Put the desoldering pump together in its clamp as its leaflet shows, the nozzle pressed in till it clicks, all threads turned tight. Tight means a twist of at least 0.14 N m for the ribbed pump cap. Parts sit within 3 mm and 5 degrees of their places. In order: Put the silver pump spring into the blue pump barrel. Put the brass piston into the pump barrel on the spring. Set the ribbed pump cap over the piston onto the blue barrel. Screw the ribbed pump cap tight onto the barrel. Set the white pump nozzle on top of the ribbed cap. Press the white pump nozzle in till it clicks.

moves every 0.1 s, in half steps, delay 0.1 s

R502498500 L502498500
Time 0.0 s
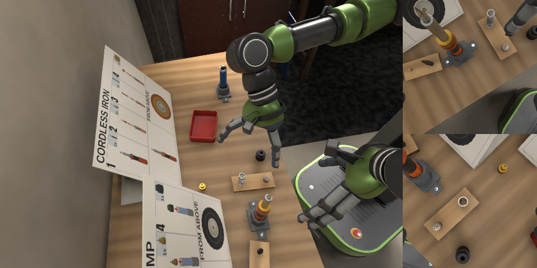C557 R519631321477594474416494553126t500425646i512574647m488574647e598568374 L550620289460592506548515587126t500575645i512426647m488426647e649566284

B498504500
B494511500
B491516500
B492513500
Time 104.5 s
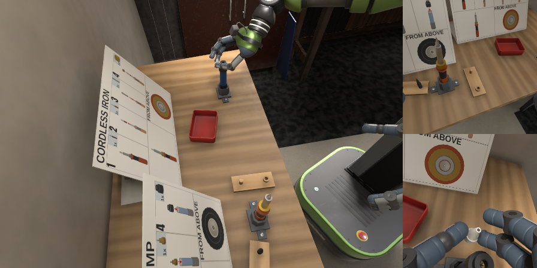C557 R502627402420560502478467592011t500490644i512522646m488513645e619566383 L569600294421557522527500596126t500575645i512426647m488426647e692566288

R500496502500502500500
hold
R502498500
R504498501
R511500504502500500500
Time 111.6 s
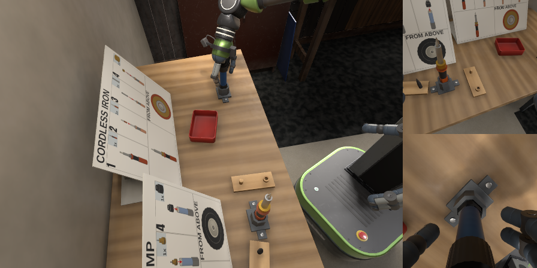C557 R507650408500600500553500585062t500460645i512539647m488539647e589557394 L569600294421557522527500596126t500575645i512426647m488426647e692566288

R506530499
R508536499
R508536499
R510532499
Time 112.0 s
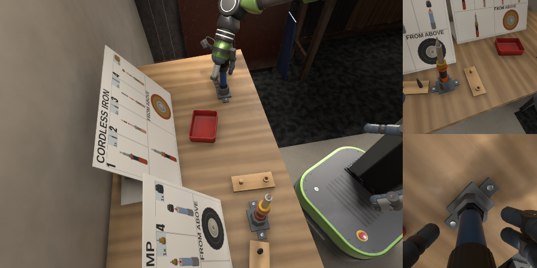C557 R507651408499600500553500585062t500460645i512539647m488539647e587555395 L570599294421557522527500596126t500575645i512426647m488426647e692566288

R510522499
R510508499
R510492499
R508478499
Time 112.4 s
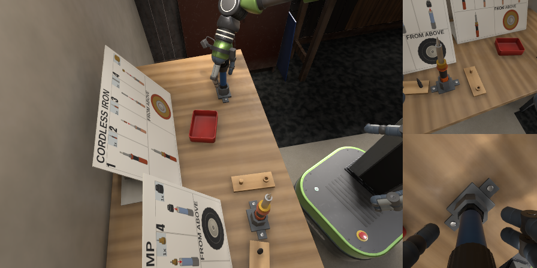C557 R507650408499600500553500585062t500460645i512539647m488539647e587556395 L570600294421557522527500596126t500575645i512426647m488426647e692566288

R506472499
R504470499
R504476499
hold
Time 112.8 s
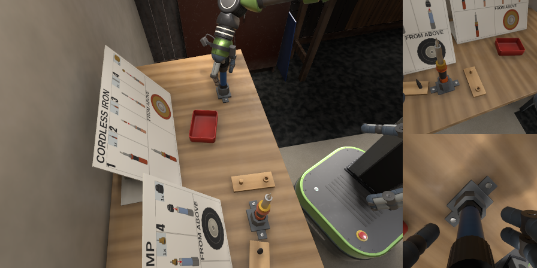C557 R507647408501600500553500585062t500460645i512539647m488539647e591558394 L569600294421557522527500596126t500575645i512426647m488426647e692566288

hold
hold
hold
hold
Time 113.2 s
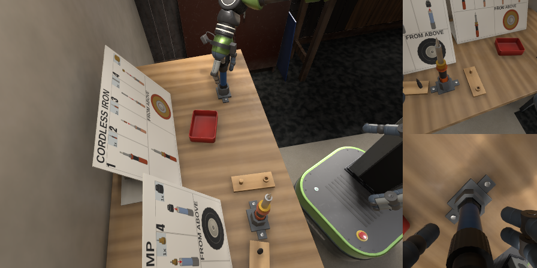C557 R507646408500600500553500585062t500460645i512539647m488539647e591558394 L570599294421557522527500596126t500575645i512426647m488426647e692566288

R504476499t500496500i500504500m500504500
R504454499t500493500i500506500m500507500
R504434499
R504426499
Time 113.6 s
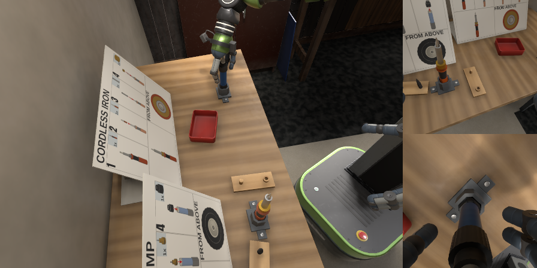C557 R507643408500600500553500585068t500457645i512542647m488542647e592558393 L569600294421557522527500596126t500575645i512426647m488426647e692566288

R504422499
R504424499500498502500
R508438499501492510500
R514452498501484520500
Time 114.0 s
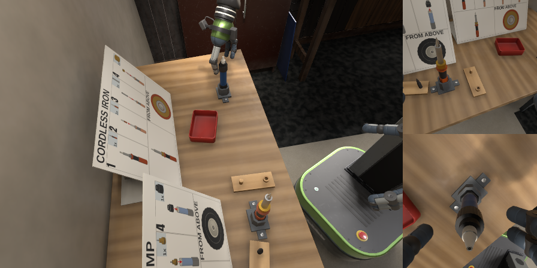C557 R507632408500600500553500585074t500454645i512545647m488545647e596560392 L570600294421557522527500596126t500575645i512426647m488426647e692566288

R521464495502478530500
R525470494503472534500
R525472494506470538500
R525474494506470538500
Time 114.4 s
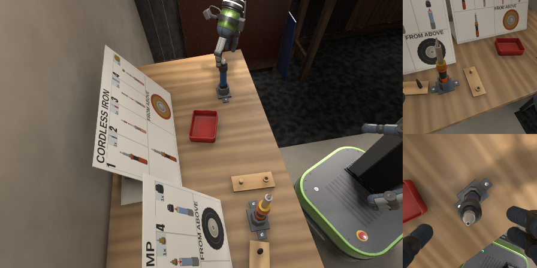C557 R509625408487599500544505590074t500454645i512545647m488545647e604562389 L569600294421557522527500596126t500575645i512426647m488426647e692566288

R525474494506468538500
R526474496506468538500
R526474496506468540500
R526476496506470540500
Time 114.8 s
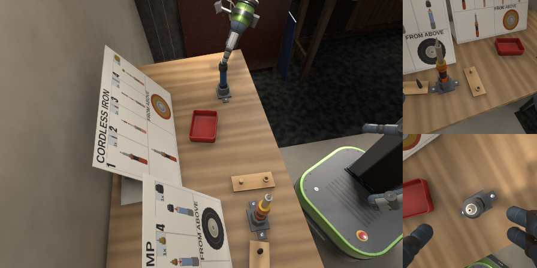C557 R513621407464593499524510597074t500454645i512545647m488545647e615565385 L569600294421557522527500596126t500575645i512426647m488426647e692566288

R527476494506470540500
R527476494506470540500
R525474494506470540500
R526474496506470540500
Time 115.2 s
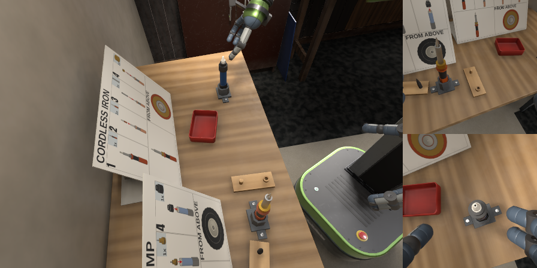C557 R516617406445583494505510599074t500454645i512545647m488545647e622566382 L570600294421557522527500596126t500575645i512426647m488426647e692566288

R526476496506468538500
R526476496506468538500
R524476496506470538500
R522478497505474536500
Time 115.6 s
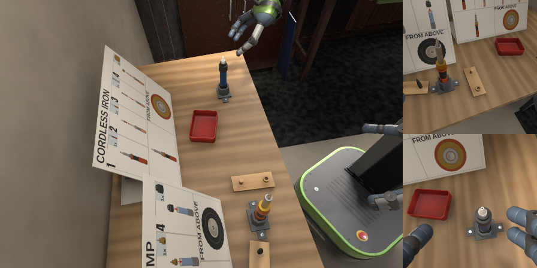C557 R519613405432572487488507599074t500454645i512545647m488545647e625566381 L569600294421557522527500596126t500575645i512426647m488426647e692566288

R520482497504478530500
R516486498504482524500
R512490496
hold
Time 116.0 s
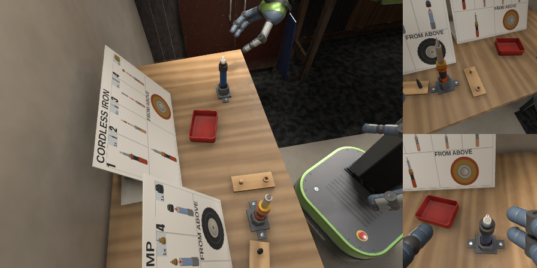C557 R522610405423560479474501597074t500454645i512545647m488545647e627566380 L569600294421557522527500596126t500575645i512426647m488426647e692566288

hold
hold
hold
hold
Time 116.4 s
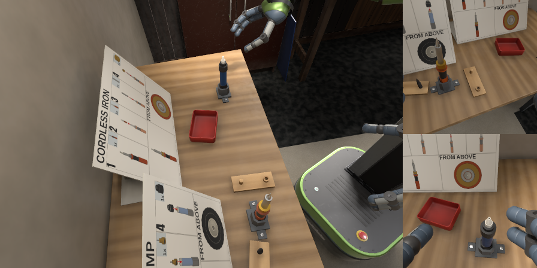C557 R522609404422558477472500596074t500454645i512545647m488545647e627566379 L569600294421557522527500596126t500575645i512426647m488426647e692566288

hold
hold
hold
hold
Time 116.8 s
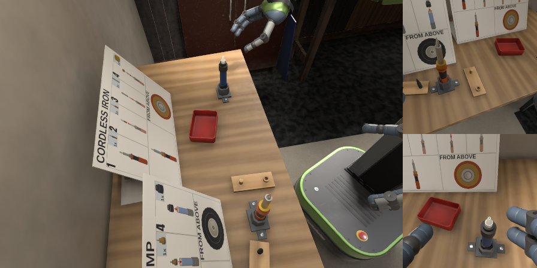C557 R522609404422558477472500596074t500454645i512545647m488545647e627566379 L569600294421557522527500596126t500575645i512426647m488426647e692566288

hold
hold
hold
hold
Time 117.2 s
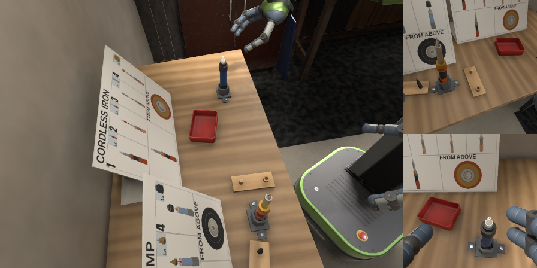C557 R522609404422558477472500596074t500454645i512545647m488545647e627566379 L569600294421557522527500596126t500575645i512426647m488426647e692566288

done
